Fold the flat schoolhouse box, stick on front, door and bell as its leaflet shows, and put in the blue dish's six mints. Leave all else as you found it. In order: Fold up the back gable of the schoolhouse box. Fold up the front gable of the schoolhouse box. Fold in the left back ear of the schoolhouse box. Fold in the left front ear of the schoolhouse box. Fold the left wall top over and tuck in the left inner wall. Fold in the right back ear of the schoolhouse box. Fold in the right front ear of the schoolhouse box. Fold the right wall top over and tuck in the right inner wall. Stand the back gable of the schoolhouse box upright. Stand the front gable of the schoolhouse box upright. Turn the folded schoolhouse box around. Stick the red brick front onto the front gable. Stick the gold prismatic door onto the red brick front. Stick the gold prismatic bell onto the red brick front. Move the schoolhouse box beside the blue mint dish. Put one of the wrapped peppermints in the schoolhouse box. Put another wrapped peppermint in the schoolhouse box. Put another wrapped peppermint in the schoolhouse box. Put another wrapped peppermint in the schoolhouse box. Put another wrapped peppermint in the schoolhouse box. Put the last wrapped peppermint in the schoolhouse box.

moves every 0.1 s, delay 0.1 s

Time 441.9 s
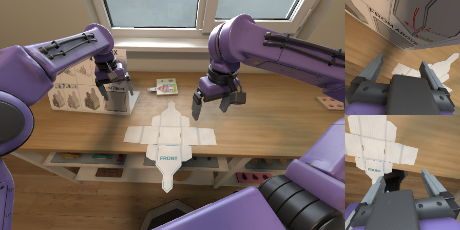C549 R532582323500600500594500533094e610546298 L443594359500600500594500533094e437535275 E481549

hold
R500498500 L500498500
R500493500e500493500 L500493500e500493500
R500485500e500485500 L500485500e500485500
R500476500e500476500 L500476500e500476500
R500468499e499470499 L500468500e500471500
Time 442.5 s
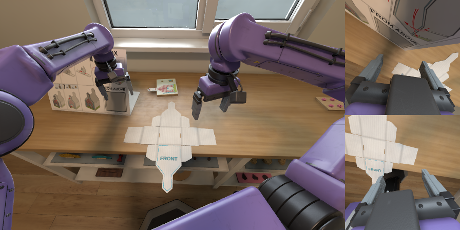C549 R532581323500600500594500533094e610544298 L443594359500600500594500533094e437533275 E481549

R500465499e499467499 L500465500e500469500
R500464500e499467499 L500464500e500469500
R500467500e499469500 L500467499e500469500
R500470500e500470500 L500470499e500470500
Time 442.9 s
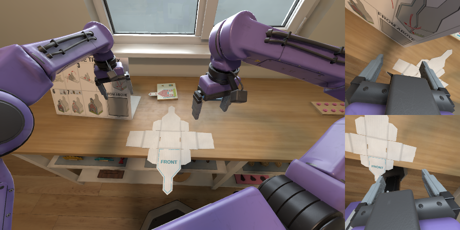C549 R532580323500600500594500533094e610544298 L443592359500600500594500533094e437533275 E481549

R500470500e500470500 L500470500e500470500
R500470500e500470500 L500470500e500470500
R500470500e500470500 L500470500e500470500
R500471500e500470500 L500471500e500470500
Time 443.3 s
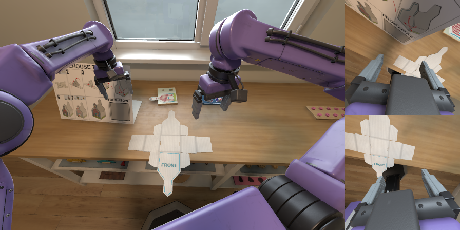C549 R532580323500600500594500533094e610544298 L443592359500600500594500533094e437533275 E481549

R500471500e500470500 L500471500e500470500
R500474500e501472501 L500474500e500470500
R500480500e501477501 L500480500e500475500
hold
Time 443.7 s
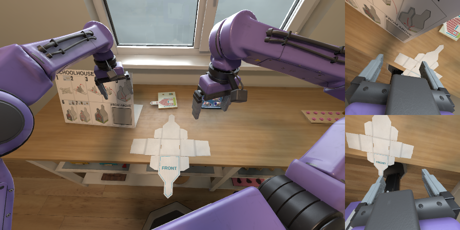C549 R532581323500600500594500533094e610544298 L443593359500600500594500533094e437534275 E481549

hold
hold
hold
hold
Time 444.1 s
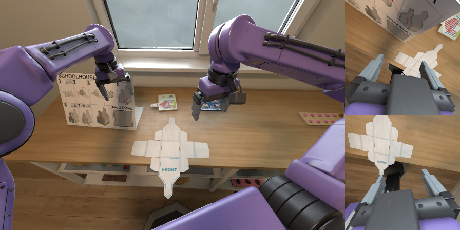C549 R532582323500600500594500533094e610546298 L443594359500600500594500533094e437535275 E481549

hold
B500500496
B498500484
B497500467
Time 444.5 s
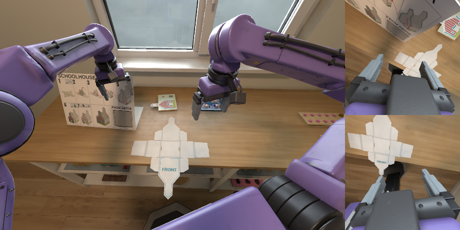C549 R532582323500600500594500533094e610546298 L443594359500600500594500533094e437535275 E481549

R502499499 B495500450
L503499499 B494500438
L503499500 B493500429
B493501424
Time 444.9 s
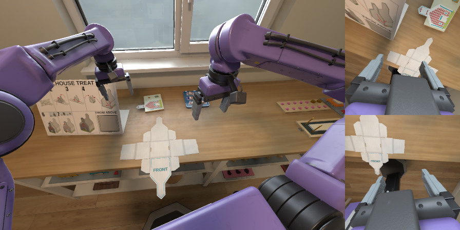C549 R532582323500600500594500533094e610546298 L443594359500600500594500533094e437535275 E481549

R500500499 B493501424
B493501429
B494500438
B495500449
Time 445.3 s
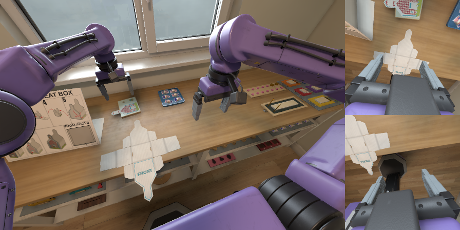C549 R532582323500600500594500533094e610546298 L444594359500600500594500533094e437535276 E481549

B497500464
L498501500 B499500481
R498499500 L497501500
R497500501
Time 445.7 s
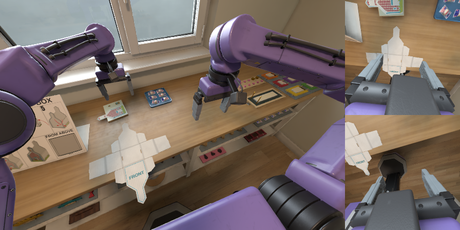C549 R532582323500600500594500533094e610546298 L443594359500600500594500533094e437535276 E481549

L497500499
hold
hold
hold
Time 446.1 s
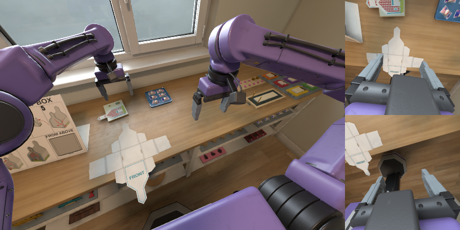C549 R532582323500600500594500534094e610546298 L443594359500600500594500533094e437534275 E481549

hold
R488510500498500504500 L496515500
R475521500497499508492 L493531500500499500478
R459535500495499513500 L488553500500498500500
